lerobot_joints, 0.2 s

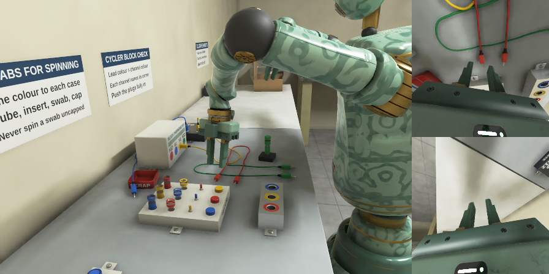R joints 138 77 -100 131 -142 136 -135, 408 -382 222, 28 -29 -92, 72 69 0, 25. L joints 129 29 -129 110 123 -81 164, 485 184 56, 5 17 -98, -94 34 1, 33. Torso joints 255. Base. Camera 246 925 397, 32 -89 -32, -94 -32 -5
{"right_j1.pos": 137.6, "right_j2.pos": 76.8, "right_j3.pos": -100.4, "right_j4.pos": 131.4, "right_j5.pos": -142.4, "right_j6.pos": 136.1, "right_j7.pos": -134.7, "right_grip.pos": 23, "left_j1.pos": 128.6, "left_j2.pos": 29.1, "left_j3.pos": -128.9, "left_j4.pos": 109.5, "left_j5.pos": 122.7, "left_j6.pos": -80.9, "left_j7.pos": 163.9, "left_grip.pos": 30, "t1.pos": 254.8, "forward.pos": 0.0, "left.pos": 0.0, "turn_left.pos": 0.0}

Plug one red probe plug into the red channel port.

{"right_j1.pos": 137.5, "right_j2.pos": 76.7, "right_j3.pos": -100.5, "right_j4.pos": 131.3, "right_j5.pos": -142.5, "right_j6.pos": 136.1, "right_j7.pos": -134.6, "right_grip.pos": 23, "left_j1.pos": 127.7, "left_j2.pos": 29.0, "left_j3.pos": -129.2, "left_j4.pos": 109.7, "left_j5.pos": 121.4, "left_j6.pos": -80.1, "left_j7.pos": 164.4, "left_grip.pos": 30, "t1.pos": 254.8, "forward.pos": 0.2, "left.pos": 0.0, "turn_left.pos": 0.0}
